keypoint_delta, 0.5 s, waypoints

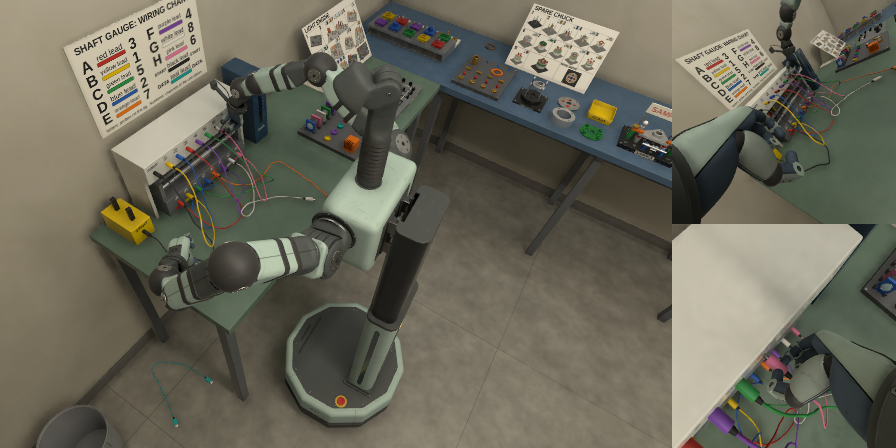R -309 1028 1177, -61 68 -41, 30 67 68, 2, tips 16 28 90, 15 48 92, 5 38 53, -8 37 46. L -293 1004 663, 15 91 39, 28 34 -90, 14, tips 14 -21 90, 14 -58 91, 6 -37 62, -8 -34 55. Base. Camera 2106, 7 79 62, 100 -8 0

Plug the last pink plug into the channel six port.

R488496505501503504498497498t501516491i504483487m500500500r500499501 L500500501499498503501501495t500500500i500500500m500501500r500500500 B500500500
